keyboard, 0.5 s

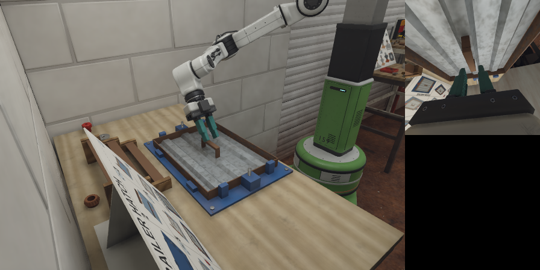R 11 408 745, 34 79 -51, 83 0 55, 28. Base. Camera 493, -2 48 88, 100 4 0

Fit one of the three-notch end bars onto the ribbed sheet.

> a1 r19
